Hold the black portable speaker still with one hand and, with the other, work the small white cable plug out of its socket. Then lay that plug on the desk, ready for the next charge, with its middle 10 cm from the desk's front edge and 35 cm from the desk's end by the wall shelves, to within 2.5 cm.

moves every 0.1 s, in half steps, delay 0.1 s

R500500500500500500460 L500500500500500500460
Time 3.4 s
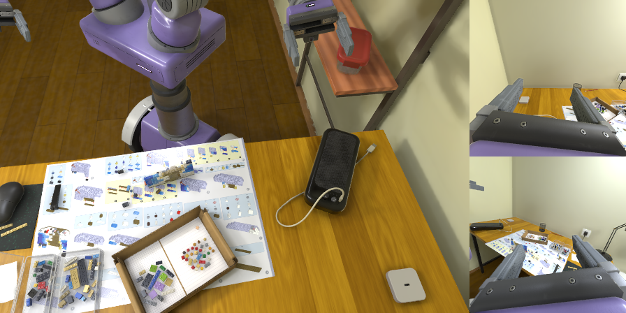C559 R362614399559507419426463443094e343544479 L541600369513507401402517489094e492534426

R512502495500498500460 L504504498501500501460
R532504485503498500460 L511508494506498503460
R557506473504496498500 L520512486512496505460
R580506462505494497460 L527516481515494508460
R593508457507492498460 L530520479517492508460
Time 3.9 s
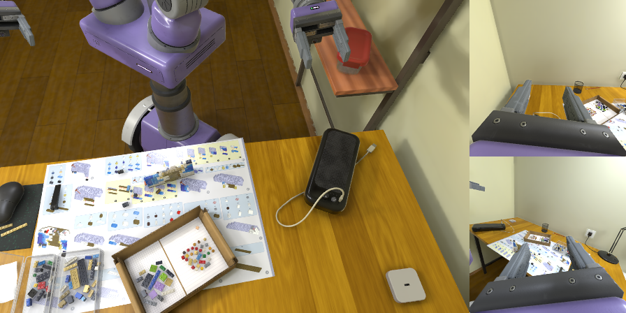C559 R371615394561508421427465441065e343544477 L544602367514513402402515488056e492534426

R595510456507492498460 L530522479517492508460
R594510458507492498460 L531522480517492508466
R594508458507492498461 L533522481517492508500
R594508458507492498500 L531520480517492508500
R595508459505492497500 L529522480517492508500
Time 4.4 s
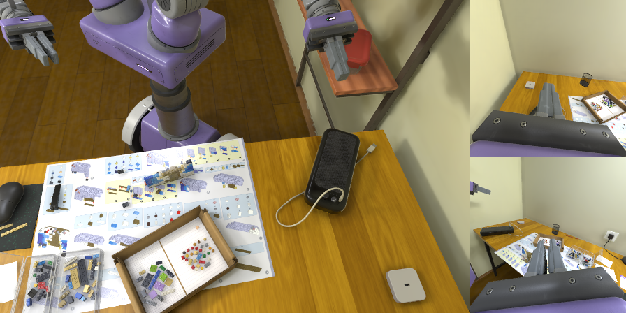C559 R397617383567512427432471433003e346546464 L553608362519530406402510483000e492535425

R597510461505492497500 L530522481517492508500
R597510463507492498500 L530520481519492509500
R597508466507492498500 L531520480519492509500
R597508469507492498500 L530520481517492508500
R597510469507492498500 L530522481517492508500
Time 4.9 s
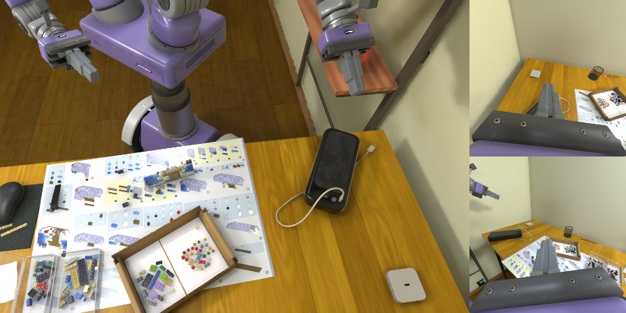C559 R426620372573515433437477426000e356550444 L562614356523548415403506477000e494537421

R599510470507492498500 L530520481517492508500
R600510472507492498500 L530520481517492508500
R601508475507492498500 L530520481517492508500
R601510477507492498500 L530522481517492508500
R601510480507492498500 L530520481517494508500
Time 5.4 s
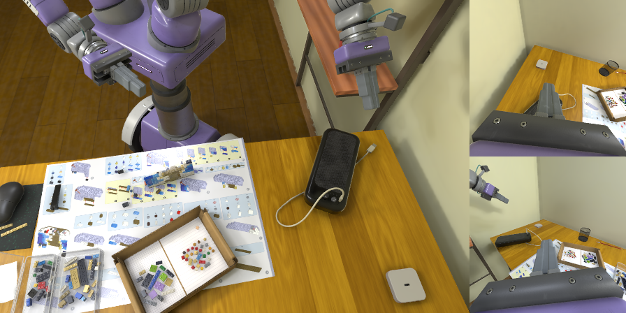C559 R450623365578517440442483420000e367554433 L569619351525561425404503471000e497539416

R601510483507492498500 L530520481516494509500
R603508484507492498500 L529520483516492509500
R601510486507492498500 L529520483517492508500
R601510489508490497500 L530520484517492508500
R603510490507490495500 L530520484517492508500
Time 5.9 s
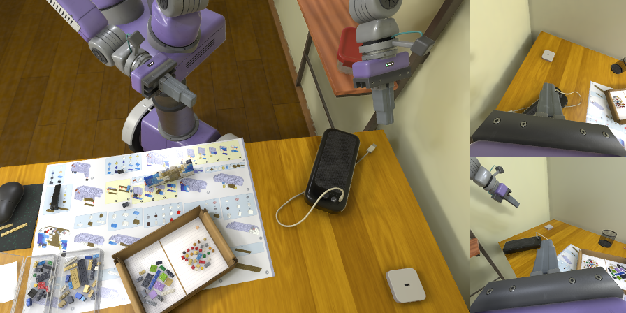C559 R481626360584520449450490414000e387563421 L578625346524575439406501465000e502546406

R603510493507492498500 L530520481519492509500
R603510496507492498500 L530520481519492509500
R603508496507492498500 L529520483516492509500
R593508498507492498500 L526516483515492508500
R579506498505492497500 L523514486513494506500
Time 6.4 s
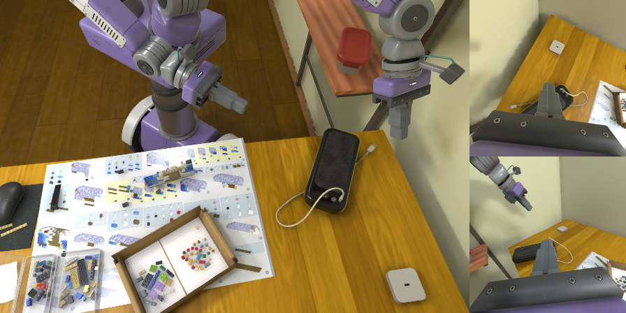C559 R506628359587521456456497410000e401572417 L585630342521585452409500459000e506555397

R561506498 L516510491510496504500
R542504498503496500500 L511508494507496504500
R525502499 L507504495504498501500
R510502498501500499500
hold
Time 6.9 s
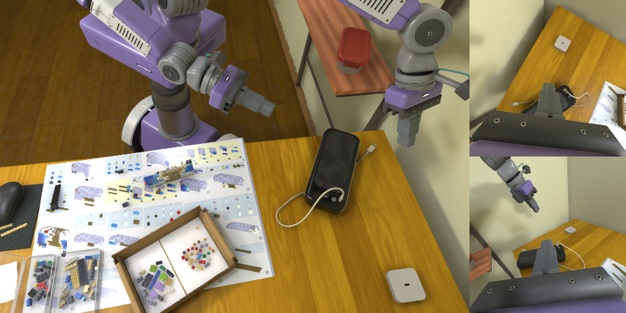C559 R519629359589521460459500409000e410580415 L589632339520589459410500456000e509563392

hold
L500502500
R499506499e494510497 L500508500e501506501
R500518500e494522497 L500520500e501518501
R500532500e499534499 L500532500e501532501
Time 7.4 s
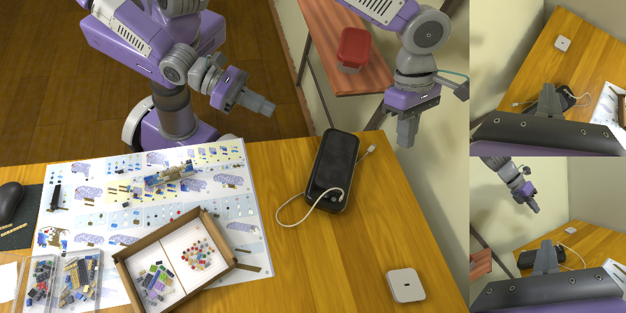C559 R519630359589521460459500409000e410581415 L589634339520589459410500456000e509564392

R500542500e500540500 L500542500e500542500
R500552500e501548499 L501550501e501546499
R500554500e501548499 L500552500e501546499
R499548499e500544500 L500548500e500544500
R500542500e500542500 L500542500e500542500
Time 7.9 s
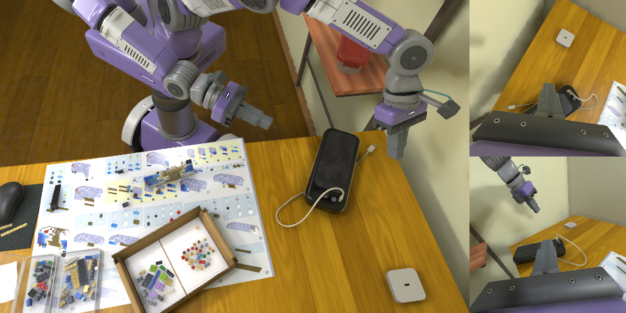C559 R519643359589521460459500409000e410592414 L589646339520589459410500456000e510574392

R500540500e500540500 L500540500e500540500
R500538500e500538500 L500538500e500540500
R500538500e500540500 L500540500e500540500
R501540501e500540500 L500540500e500540500
R500542500e500540500 L500540500e500540500
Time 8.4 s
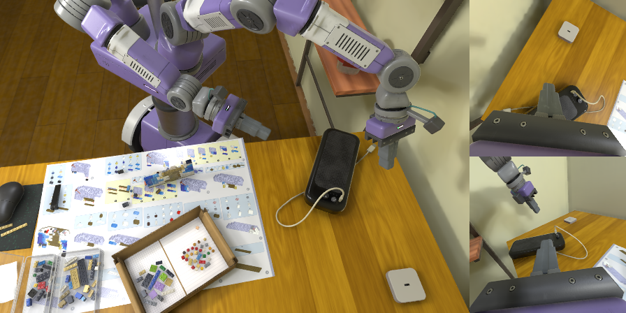C559 R519654359589521460459500409000e410603414 L589657339520589459410500456000e510586391

R500540500e500540500 L500540500e500540500
R500538500e500540500 L500540500e500540500
R500538500e499538501 L500538500e500540500
R500540500e500540500 L500538500e500540500
R500538500e499538501 L500538500e500540500
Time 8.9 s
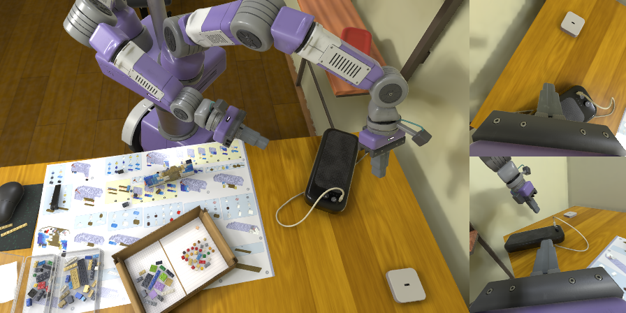C559 R519665359589521460459500409000e410614414 L589668339520589459410500456000e510596391

R500530500e497534503 L500532500e499538501
R500518500e497524503 L500518500e499528501
Le499512501
R500500500 L500500500
hold
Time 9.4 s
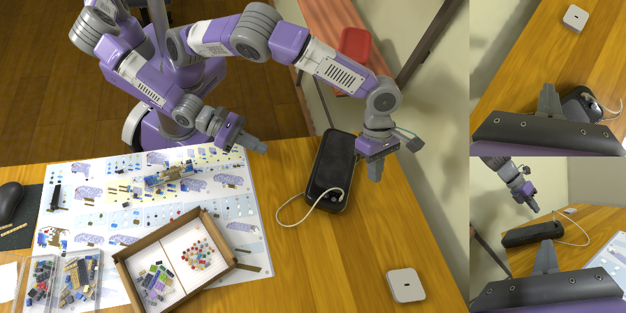C559 R519670359589521460459500409000e410622415 L589673339520589459410500456000e509604392

hold
hold
L499516501
L499534501
L496554502
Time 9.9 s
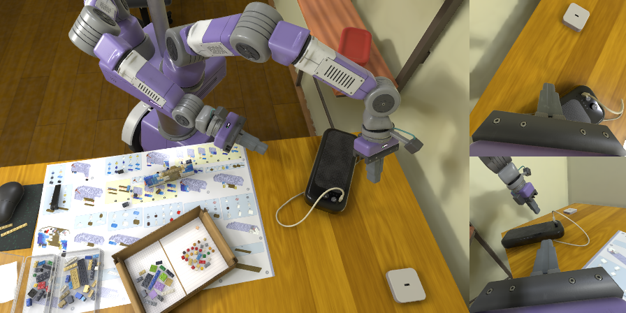C559 R519670359589521460459500409000e410622415 L588677340520589459410500456000e510605391

L493564502
L486556506
L479538508
L472518507
L466506508
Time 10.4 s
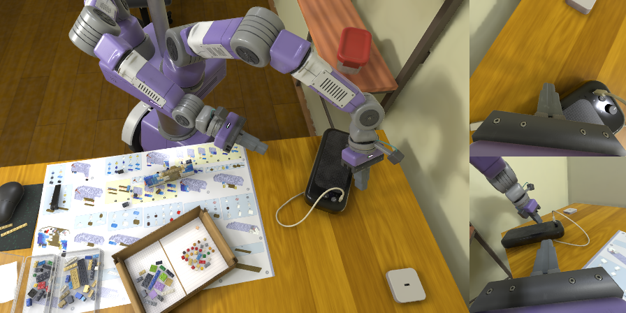C559 R519670359589521460459500409000e410622415 L585689341520589459410500456000e510606390

L454502512
L439500518501500501500
L430500521
L430500524
L436500526
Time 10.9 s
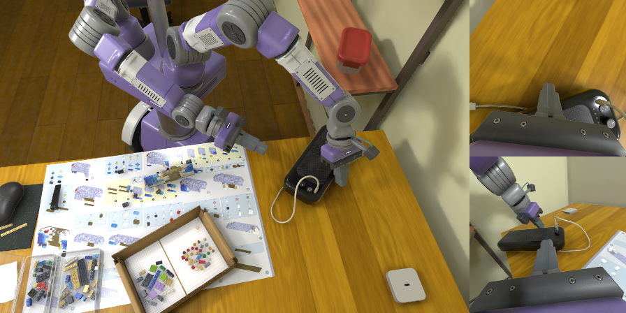C559 R519670359589521460459500409000e410622415 L569689345520589459410500456000e501594396

L443500527
L457500524
L470502519
L484502512
hold
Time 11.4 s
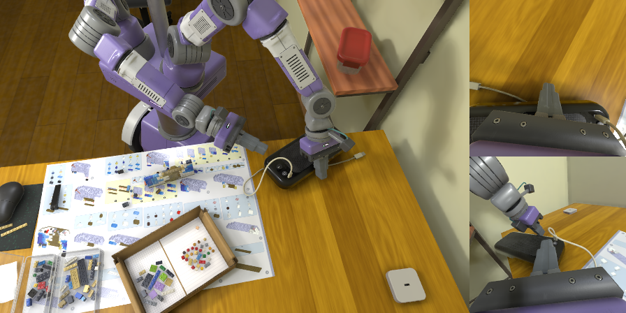C559 R519670359589521460459500409000e410622415 L559688349520589459410500456000e498587402

hold
hold
L503484503501500501528
L501466501500502500500
L497448495497512500500
L490448493496524502500
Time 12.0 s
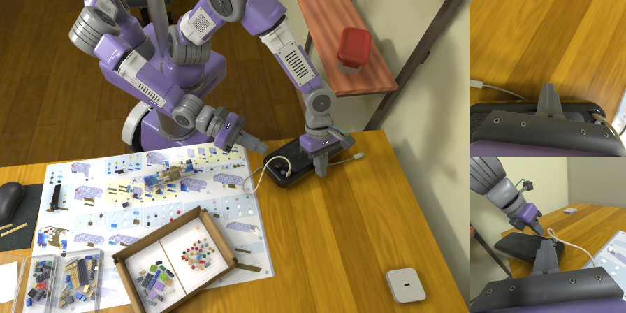C559 R519670359589521460459500409000e410622415 L559685350520589459410500456000e497586403

L486458495496532502500
L483470495496534502500
L481478497494534500500
L481482497493534502500
L481482497496534502500
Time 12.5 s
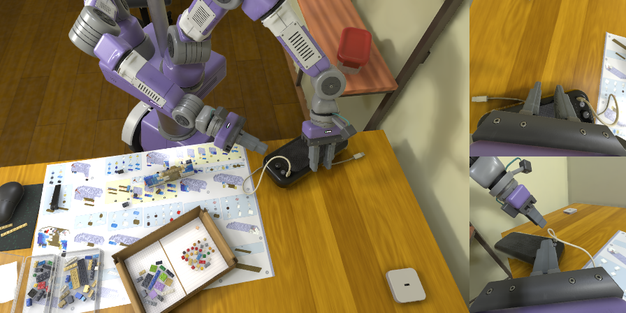C559 R519670359589521460459500409000e410622415 L554675348505587451401498486028e497583409

L481484497496534502500
L480488498496534502500
L480490501495534503500
L480490501493534502500
L480492501494534500500
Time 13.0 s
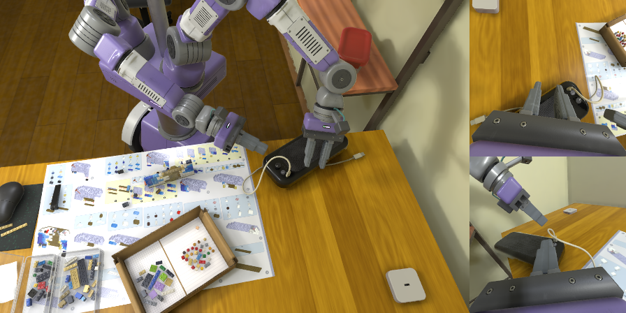C559 R519670359589521460459500409000e410622415 L549671348487585449402496518028e498584408

L480492501496532502500
R501500501 L482492500496534502500
R513502504 L483494501496534502500
R529506510501502501500 L482494502496534502500
R549510514500506503500 L482494502495534503500
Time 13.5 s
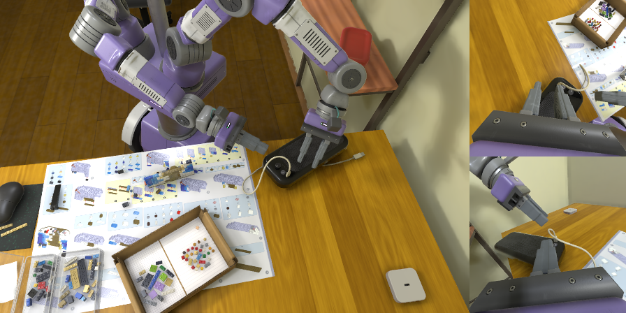C559 R521671359589521460459500409000e413622415 L544669348471582451412497548028e501587405

R562512515500508503500 L482496502495534503500
R569516513501508501500 L482496502494532500500
R566518508501506501500 L482498502494532500500
R554524500 L485500502496530502500
R541530491500502500500 L490504502497524503500
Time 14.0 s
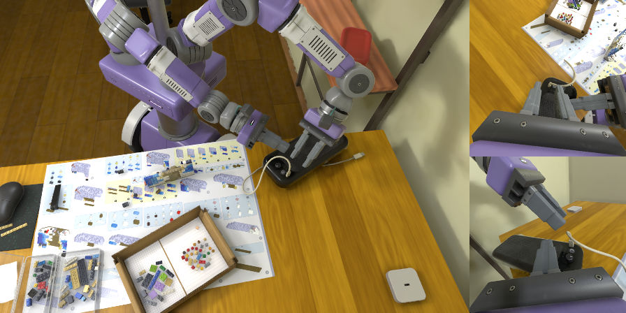C559 R538674362587523456454500411000e431627421 L539667349456580459431499572028e503591402

R523534489 L494506500497518500500
R511534494 L497506503497512500500
R504528498 L499504501500506500500
R501522499 L500502500500502500500
R499522501500500503500
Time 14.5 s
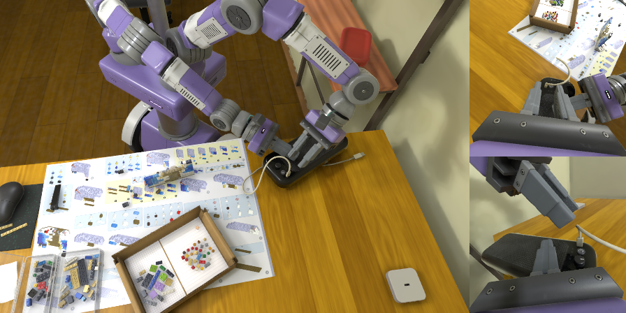C559 R542681360586522455454500411000e434634421 L538669350451579463440500580028e505593401

hold
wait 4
L501502499
hold
L503502497
hold
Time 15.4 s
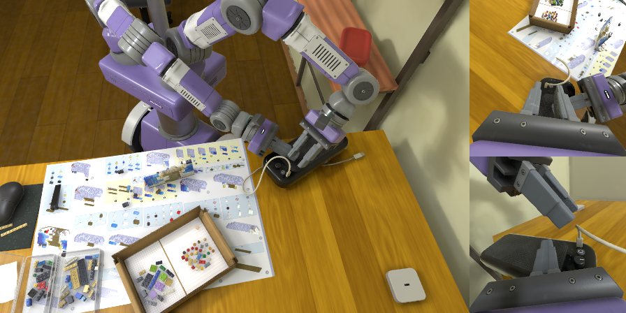C559 R542681360587520454453500412000e435635422 L538669350451579463440500580028e505593401

hold
R500528503505500507500 L497510495500502500500
R500532503 L494520492
R499536504506498508500 L491528489501502501500
R497540503 L489530488501504501500
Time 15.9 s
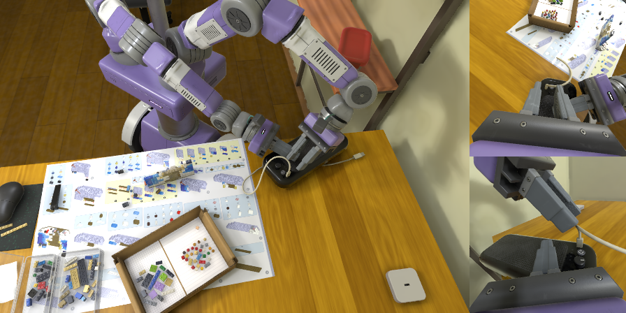C559 R543681360587520454453500412000e435635422 L537671349450579464441500581028e505594400

R497542503506500511500 L488532487
R500546506 L488532487
R500548508 L488528489
R499550507508498512500 L491524489
L494518492
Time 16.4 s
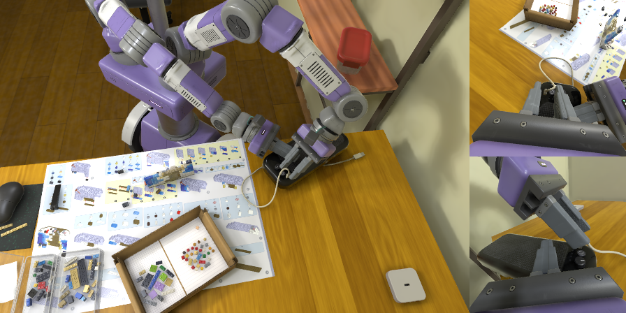C559 R543681359586520454453500412000e435636422 L533678346449579465443499582028e506596397

L495514493
R498550509
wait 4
L503504497
hold
hold
hold
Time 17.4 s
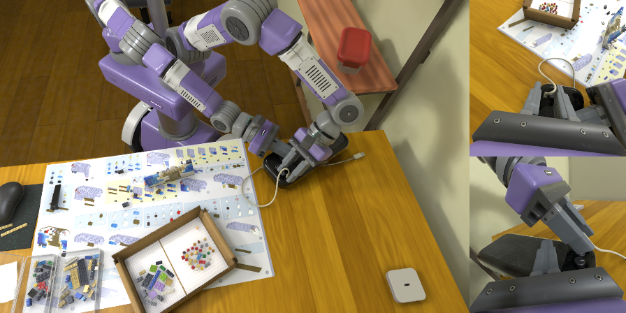C559 R543681359586520454453500412000e435636422 L532681345449579465443500582028e505597396

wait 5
L505504494500500500472
hold
L505502494
hold
hold
hold
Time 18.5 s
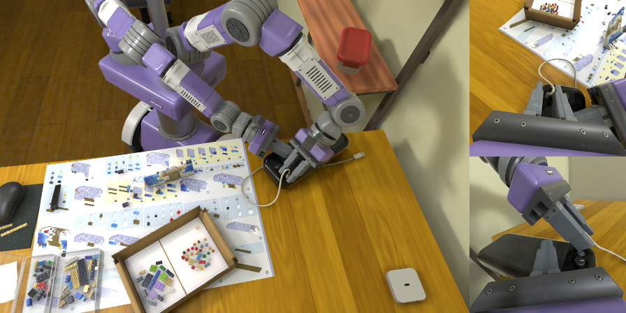C559 R542681359586520454453500412000e435636422 L533680344449579465443500582015e506597396

hold
hold
L503500497
L503496497
L503494497
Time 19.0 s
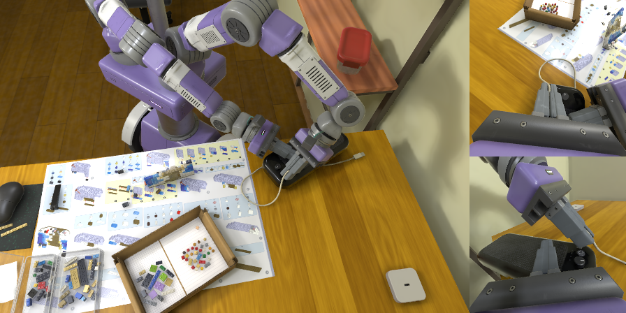C559 R543681359586520454453500412000e435636422 L533680345449579465443499582005e506597396

L503490497
L504488496
L503488494
L503484494
L503482494
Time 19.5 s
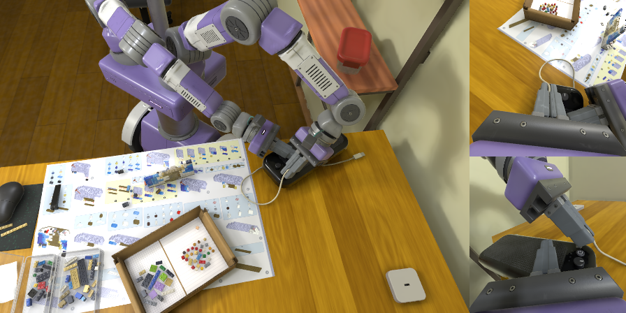C559 R543681359586520454453500412000e435636422 L533679345449579466443499582005e505596396

L504482496
L503490497
L503492497
L501490499
L501488499
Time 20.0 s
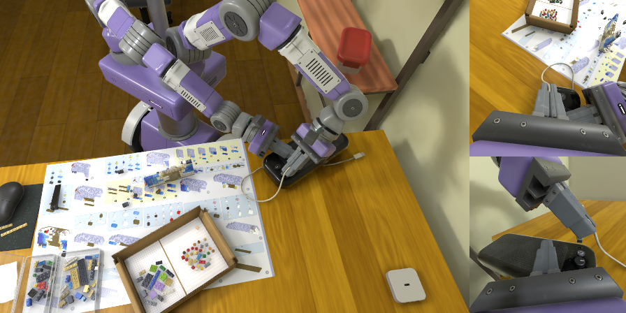C559 R543681359586520454453500412000e435636422 L533675344450579465442500582005e504594398

L503490497
hold
hold
hold
R496520507505498510500 L501504499500500500505
